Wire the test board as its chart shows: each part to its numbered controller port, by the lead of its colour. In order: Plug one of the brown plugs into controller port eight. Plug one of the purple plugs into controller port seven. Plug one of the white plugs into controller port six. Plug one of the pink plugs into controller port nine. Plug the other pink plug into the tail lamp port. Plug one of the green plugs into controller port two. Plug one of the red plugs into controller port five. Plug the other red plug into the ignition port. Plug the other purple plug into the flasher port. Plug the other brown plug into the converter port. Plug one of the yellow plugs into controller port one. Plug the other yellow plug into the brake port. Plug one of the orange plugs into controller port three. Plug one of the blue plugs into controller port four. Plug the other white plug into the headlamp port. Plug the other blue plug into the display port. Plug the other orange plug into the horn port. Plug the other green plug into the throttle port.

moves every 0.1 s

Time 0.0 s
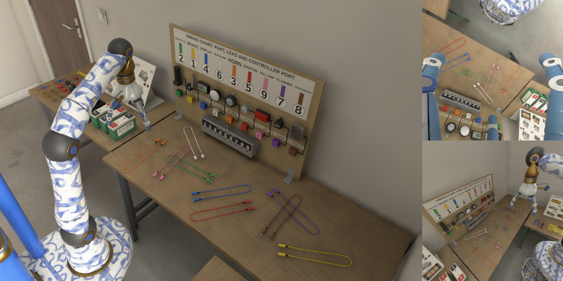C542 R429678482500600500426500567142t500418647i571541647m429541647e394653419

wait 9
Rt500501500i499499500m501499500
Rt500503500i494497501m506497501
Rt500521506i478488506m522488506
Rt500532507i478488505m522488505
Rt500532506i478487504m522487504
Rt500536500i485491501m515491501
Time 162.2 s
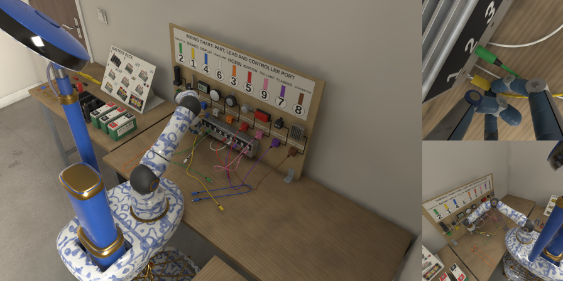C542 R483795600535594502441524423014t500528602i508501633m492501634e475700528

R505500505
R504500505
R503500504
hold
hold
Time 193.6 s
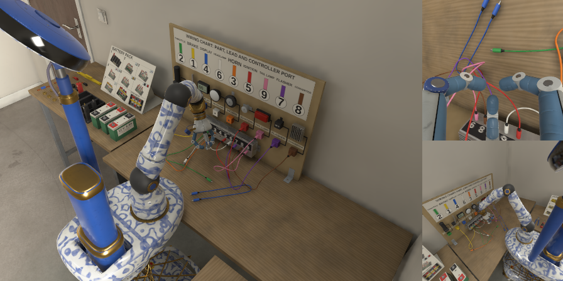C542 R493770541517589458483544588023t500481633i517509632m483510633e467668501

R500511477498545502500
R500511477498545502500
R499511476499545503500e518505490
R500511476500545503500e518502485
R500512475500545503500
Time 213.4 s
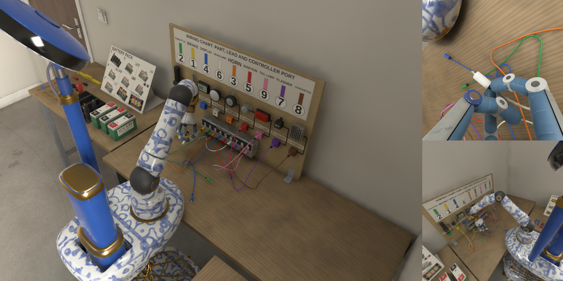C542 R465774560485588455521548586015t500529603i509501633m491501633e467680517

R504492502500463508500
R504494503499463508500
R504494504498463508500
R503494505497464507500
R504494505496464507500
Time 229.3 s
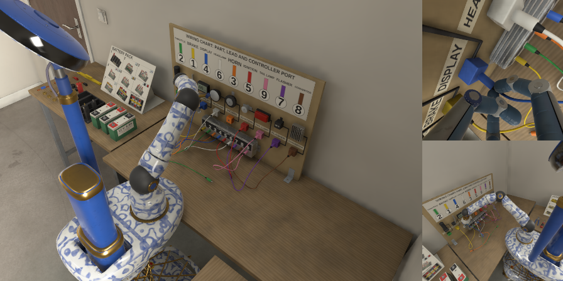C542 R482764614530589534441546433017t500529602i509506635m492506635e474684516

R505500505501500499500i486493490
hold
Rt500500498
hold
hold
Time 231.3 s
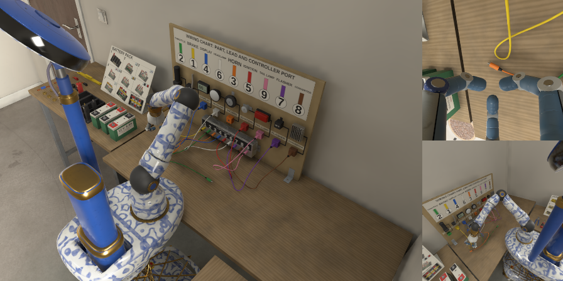C542 R426780594491592538522539410022t500481633i517509632m483510632e474682514

R491517498499492500500
R499509499
R500503499
hold
hold
Rt500506503
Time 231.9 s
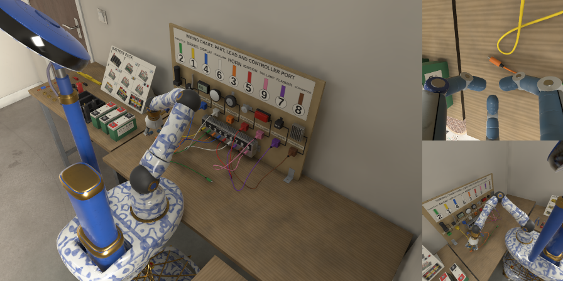C542 R424785593489593536528538412022t500481633i517509632m483510632e475685517

Rt500513503
Rt500519495
Rt500524485
Rt500523483
Rt500520481
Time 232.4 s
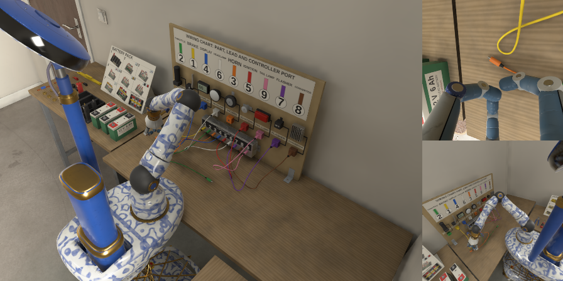C542 R424785593489593536528538412015t500508623i517509632m483510632e475685517

Rt500518481
Rt500514483
hold
hold
R497506498500498500500t500501499
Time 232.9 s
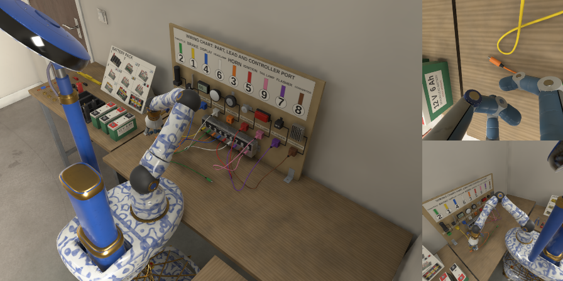C542 R424785593489593536528538412029t500528602i517509632m483510632e475685517

R495513496500497501500
R496518497t500500501
R499519499
R500516500
R500510499
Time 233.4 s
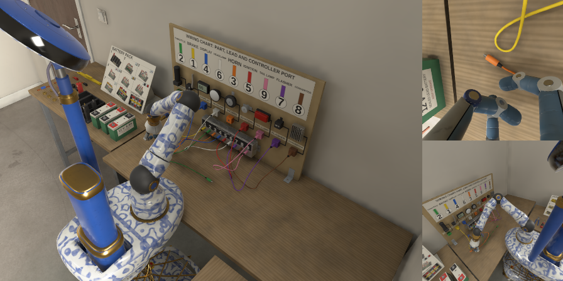C542 R422793592487593536530538412029t500528602i517509632m483510632e474689520

R500504499
Rt500500499
Rt500500498
hold
R501501501
R503507507503499501500t500500501
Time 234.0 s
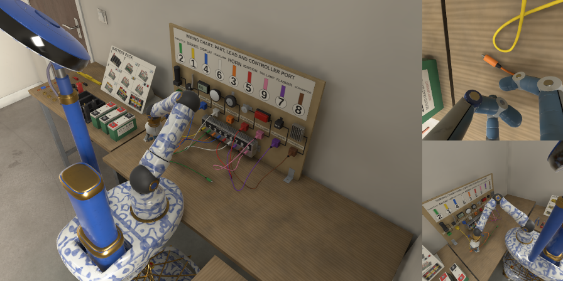C542 R422795592487592536530538412029t500528601i517509632m483510632e474689521

R505513513506498502500
R505516516507498502500
R505516515507498502500t500500501
R503515510505498502500
R501513503
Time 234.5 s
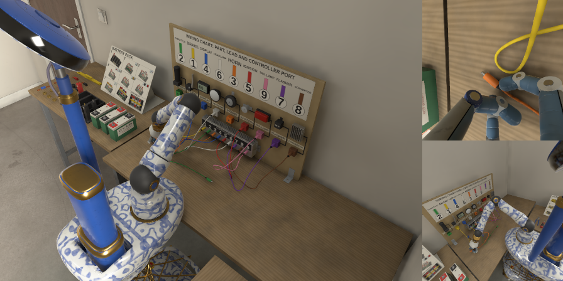C542 R425803599483588545532548418029t500528602i517509632m483510632e475695524

R500509500t500500499
R500506500
R501503500
R501501500
hold
Rt500500501
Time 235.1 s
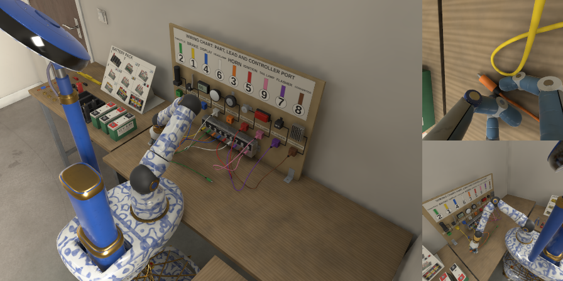C542 R425805599483588545532548418029t500529602i517509632m483510632e475697526

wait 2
Ri491496502m508495502
Ri490495500m510494499
Rt500500499i489494498m511494498
Ri488493494m512493494
Ri487494493m513494494
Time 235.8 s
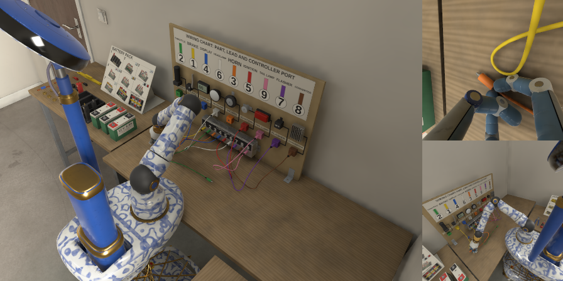C542 R425805599483588545532548418018t500529602i511504634m490504634e475697526

Rm513496493
hold
Rt500500501i487498492m513500493
hold
Rm511501494
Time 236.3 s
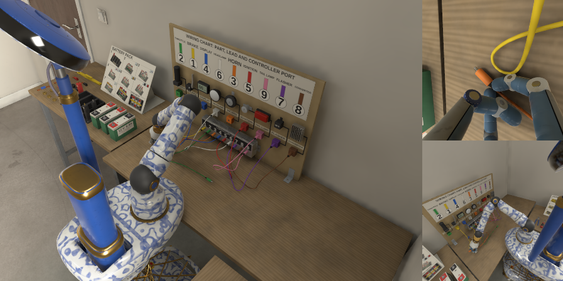C542 R425805599483588545532548418015t500529602i510502635m492500633e475697526

hold
hold
R502500494e505500497
R505499487e507497493
R508498481e509494489
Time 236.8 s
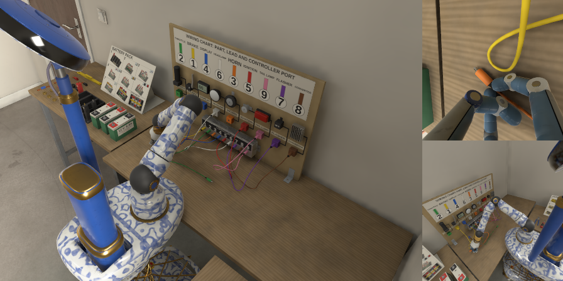C542 R426805597483588545531548418015t500529602i510502635m492500633e477696524

R508498479e510493488
R507497482
R505493487
R503483492
R502471496500501500500
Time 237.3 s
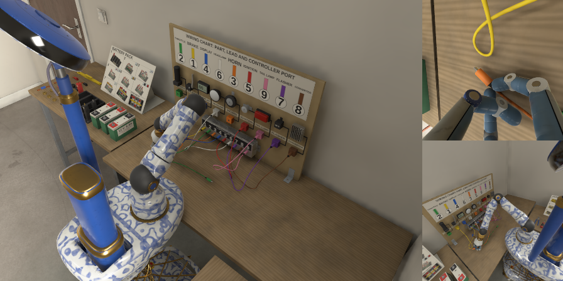C542 R429801589483587545531549418015t500529602i510502635m492500633e479690518

R502458498500505499500e485465478
R504449500500509497500e484464473
R509445499500511497500
R513446498500513497500
R519449496500514496500
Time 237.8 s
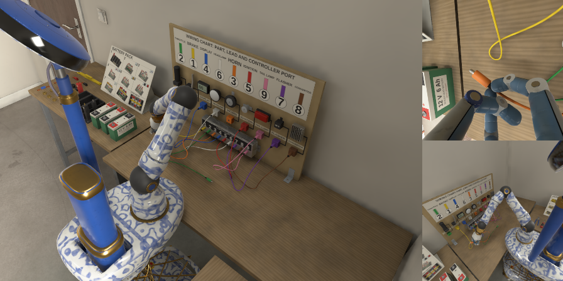C542 R433776588493588548520548415014t500529602i509501634m492501634e471672503

R525452494499515495500
R535459492499516495500
R543466491499517496500
R549475490499518496500
R552483488498518495500e496492480
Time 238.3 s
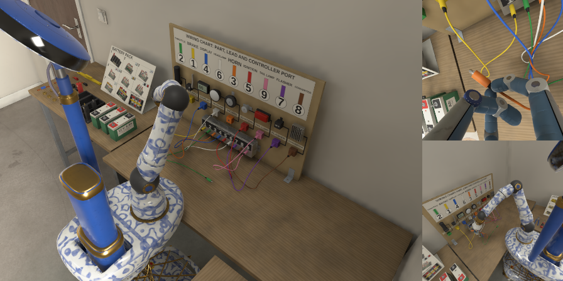C542 R452756583514588546498546411014t500529602i509501634m492501634e465662487

R554491487498518495500
R557496487498518495500
R557499487498518495500
R557500487498517496500
R556502487497516496500
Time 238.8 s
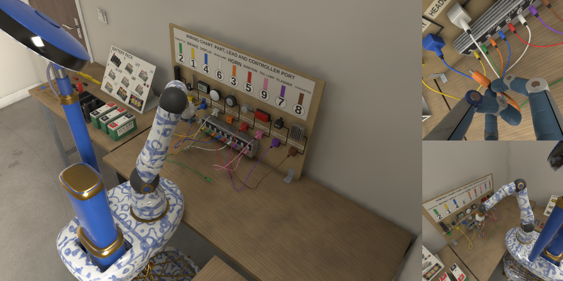C542 R478754576531588536476544414014t500529602i509501634m492501634e465661482

R555504488497516496500
R550513494498514496500
R544520503498512497500
R535521513498509497500
R527517519499506498500
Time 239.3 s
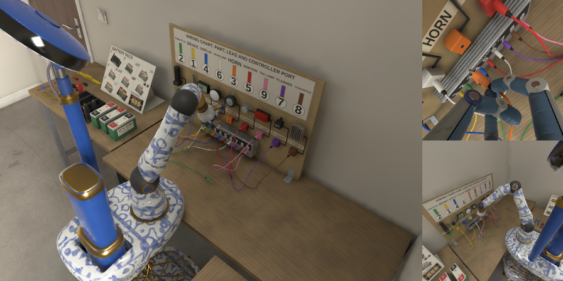C542 R506761573543587522457542420014t500529602i509501634m492501634e475667488

R518511518500503498500
R512506512
R506502506
R502501502
hold
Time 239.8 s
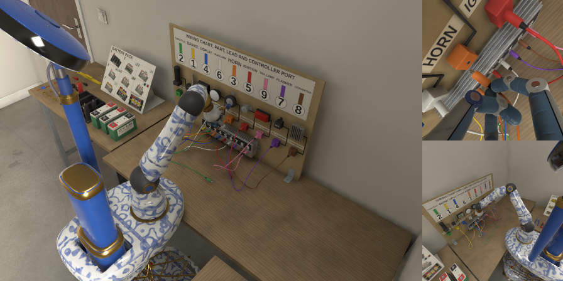C542 R511764579545587521455542421014t500529602i509501634m492501634e479672494

hold
hold
R502500502497502503500
R504500504493504506500
R504501505491505507500
R504501504491504506500
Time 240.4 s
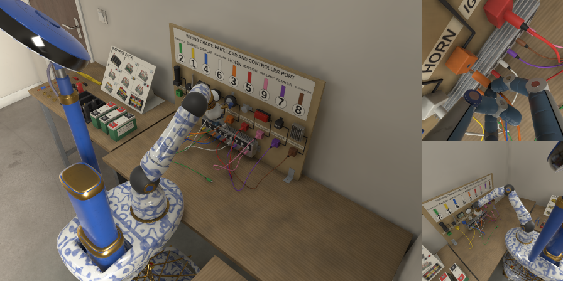C542 R512764580541590514450535421014t500529602i509501634m492501634e482676497

R504501504494503504500
R504501504
R503500504
R503499504
hold
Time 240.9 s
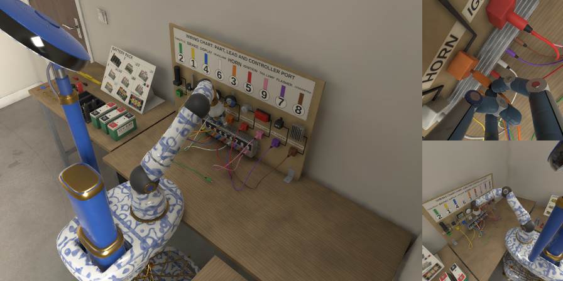C542 R514764581537593506446526420014t500529602i508503634m492502634e484680501

hold
hold
R502499501
R504498502501499499500
R505498505502499499500e504502499
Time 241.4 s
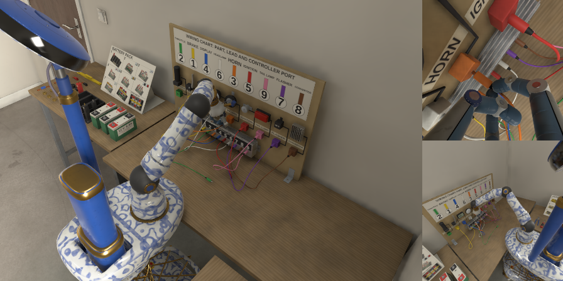C542 R515764582537593507446527420015t500528602i508504634m492504634e484680501

R506499507503499498500
R508500509503499498500
R508500509t500500499
R507500507502500499500i489491491m511492492
R504500504501500499500
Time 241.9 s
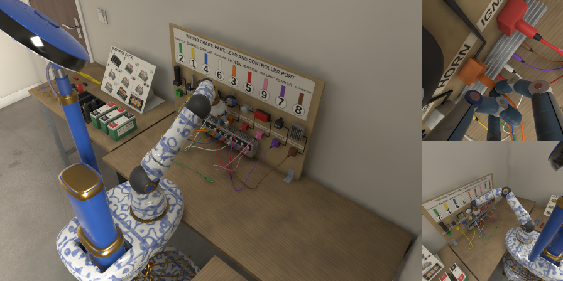C542 R517764584539592510447531421018t500529602i508508635m492508635e485681502

R504500504
Rt500500501
R503500503t500489515i497495497m503495497
R499497499t500461531i502497497m498497497
R494494494t500458528i508499496m492500496
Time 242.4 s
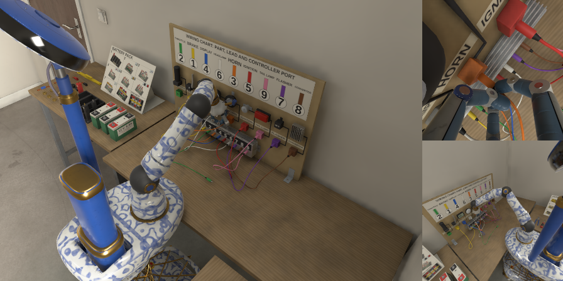C542 R516763584540591510448531421005t500508623i510506634m490506634e484680501

R485487485i510502496m490502496
R478479478t500480507i506504498m494504498
R475465473i502503501m497503501
R475458469500503501500t500496500m500502501
R477476459503514501500m501501501e471472468
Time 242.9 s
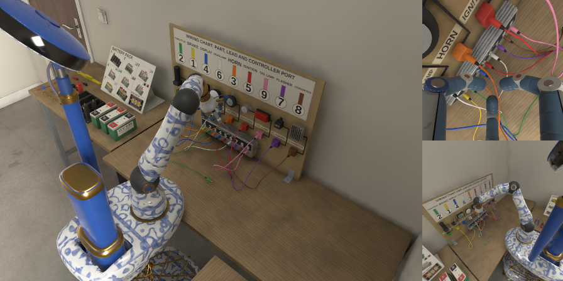C542 R504748571540591511445533423023t500481633i517509632m483510632e475667489

R480502451506528501500
R485518453508538500500
R487522459508543499500
R489524464508546497500
R489526467508546495500
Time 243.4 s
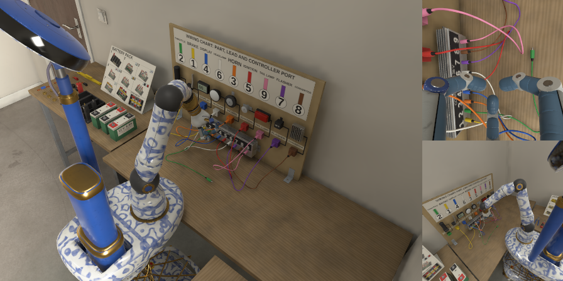C542 R497757550545589496413542475022t500481633i517510633m483510633e461659483

R489528470507546493500
R490530472506545493500
R492531478504540493500
R494529484502532494500e517517526
R496524491501523495500e516516521
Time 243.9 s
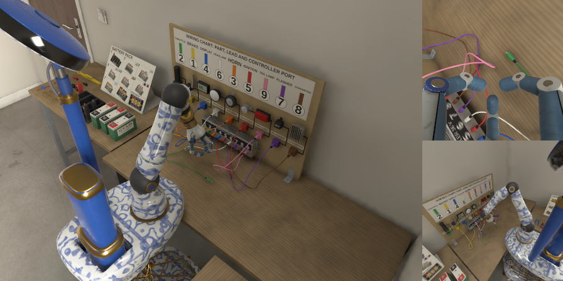C542 R492773536543585469429553546022t500481633i517510633m483510633e465665494

R498517496501515497500
R499509498500508498500
R500503499
R500500500500500500500
hold
Rt500505504
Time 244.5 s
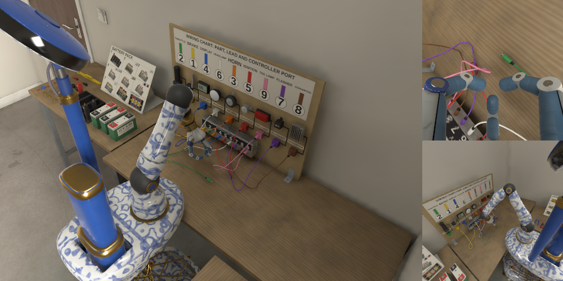C542 R492777536542584465435555553022t500481633i517510633m483510633e468668499

Rt500513505
Rt500519496
Rt500524485
Rt500523483
Rt500521481
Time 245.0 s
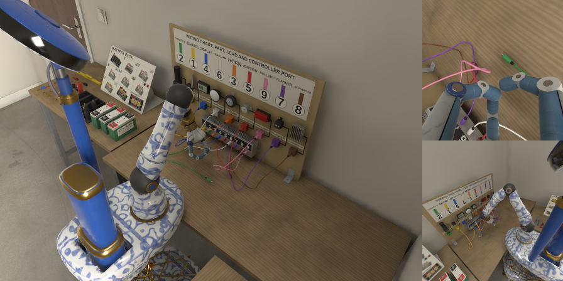C542 R492777536542584465435555553015t500508624i517510632m483510633e468668499

Rt500518480
Rt500514483
hold
hold
R498508498500502500500
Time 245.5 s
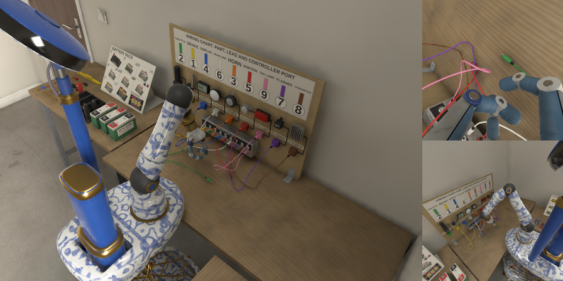C542 R492777536542584465435555553028t500528603i517510632m483510633e468668499

R497517496501504500500
R498527497
R499533498
R499532500
R500526500
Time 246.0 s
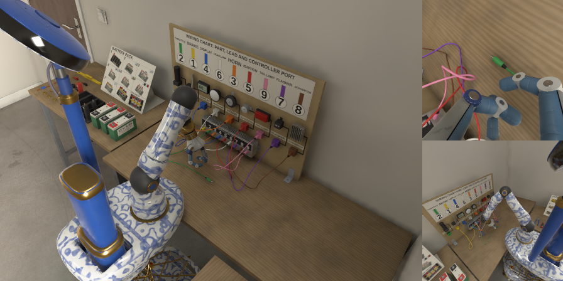C542 R491790535541584464437554555029t500528602i517510632m483510633e473675506

R500518500500500500500
R500512500t500500499
R500505500
hold
hold
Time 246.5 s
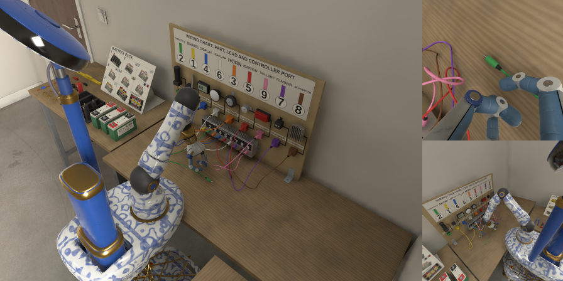C542 R491796535541584464437555555029t500528601i517510632m483510633e474678509

hold
R503506492t500500501
R506511484500501500500
R508514481
R507513483500502501500
